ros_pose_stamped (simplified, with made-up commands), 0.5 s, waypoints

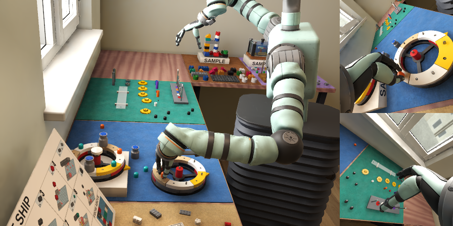R 447 -107 1056, 0 0 -100, 100 0 0, 81, tips 13 -10 103, 18 89 104, 3 90 105. L 364 497 809, 0 -1 -100, -57 82 -1, 8, tips 13 -28 105, 19 -50 106, 4 -48 105. Base. Camera 162 1348 1428, 21 -88 -43, -96 -26 8
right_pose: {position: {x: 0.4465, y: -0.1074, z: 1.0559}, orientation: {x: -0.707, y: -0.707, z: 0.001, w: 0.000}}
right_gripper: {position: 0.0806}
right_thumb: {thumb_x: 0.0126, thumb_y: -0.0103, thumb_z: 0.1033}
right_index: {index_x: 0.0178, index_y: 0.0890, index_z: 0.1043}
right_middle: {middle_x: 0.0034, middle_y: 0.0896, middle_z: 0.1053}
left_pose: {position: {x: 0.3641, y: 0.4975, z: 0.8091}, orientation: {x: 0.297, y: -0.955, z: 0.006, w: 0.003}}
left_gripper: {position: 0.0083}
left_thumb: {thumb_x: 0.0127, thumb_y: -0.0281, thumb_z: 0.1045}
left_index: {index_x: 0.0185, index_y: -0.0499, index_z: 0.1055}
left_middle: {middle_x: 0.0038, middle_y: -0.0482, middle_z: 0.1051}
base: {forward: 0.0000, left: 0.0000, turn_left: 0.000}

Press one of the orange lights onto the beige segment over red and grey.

right_pose: {position: {x: 0.4465, y: -0.1079, z: 1.0558}, orientation: {x: -0.707, y: -0.707, z: 0.001, w: 0.001}}
left_pose: {position: {x: 0.3641, y: 0.4978, z: 0.8004}, orientation: {x: 0.297, y: -0.955, z: 0.006, w: 0.003}}
left_gripper: {position: 0.0000}
left_thumb: {thumb_x: 0.0147, thumb_y: -0.0401, thumb_z: 0.1005}
left_index: {index_x: 0.0175, index_y: -0.0408, index_z: 0.1024}
left_middle: {middle_x: 0.0033, middle_y: -0.0443, middle_z: 0.1030}
